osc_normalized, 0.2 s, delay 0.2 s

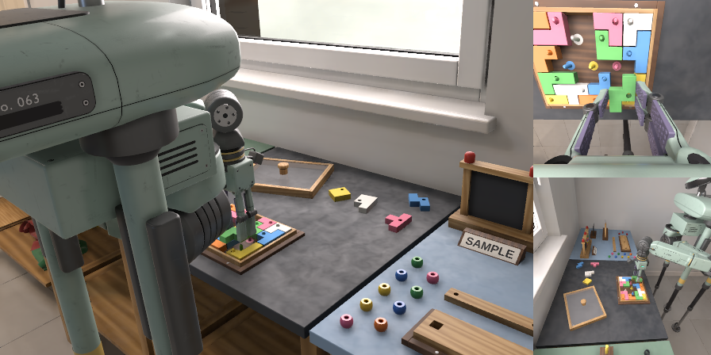R 469 176 65, 1 -1 -100, 1 -100 1, 42. Base. Camera -141 -576 590, 63 67 -40, 70 -71 -8

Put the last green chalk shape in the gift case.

[-0.002, -0.001, -0.012, 0.000, 0.000, 0.000, 0.38, 0.000, 0.000, 0.000]
